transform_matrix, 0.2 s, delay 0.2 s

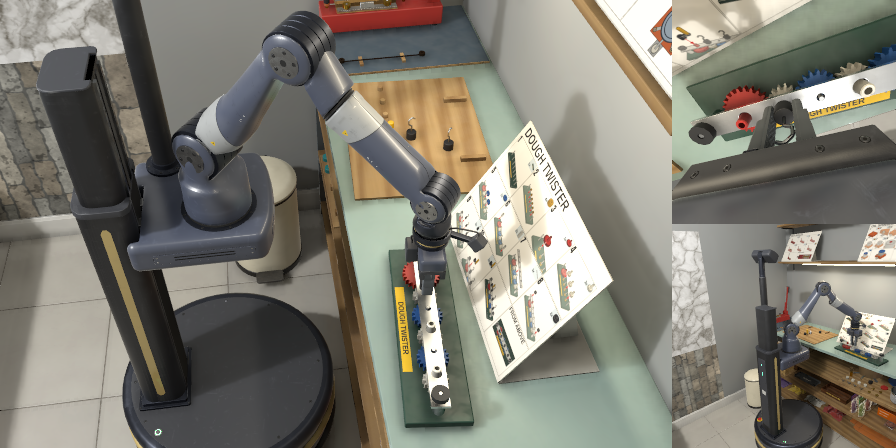R 455 -289 78, 0 0 -100, -12 -99 0, 24. Base. Camera 192 -1176 1162, 7 70 -71, 99 -12 -2
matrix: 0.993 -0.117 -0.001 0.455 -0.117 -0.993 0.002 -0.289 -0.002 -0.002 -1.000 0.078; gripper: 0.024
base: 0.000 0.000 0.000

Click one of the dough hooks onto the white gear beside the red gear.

matrix: 0.993 -0.117 -0.003 0.454 -0.117 -0.993 0.003 -0.288 -0.003 -0.003 -1.000 0.068; gripper: 0.000
